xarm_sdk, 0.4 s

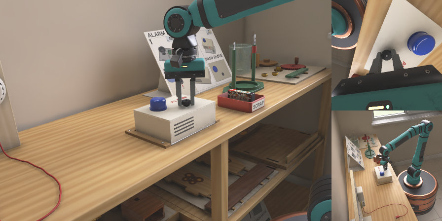R 478 22 91, 0 0 -100, 90 44 0, 26. Camera 84 771 358, 50 -80 -33, -86 -51 -6
arm.set_servo_cartesian([477.9, 22.1, 91.1, 180.0, -0.1, 116.1])
arm.set_gripper_position(199)

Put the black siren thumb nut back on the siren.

arm.set_servo_cartesian([478.7, 21.2, 89.2, 180.1, 0.0, 53.3])
arm.set_gripper_position(2)
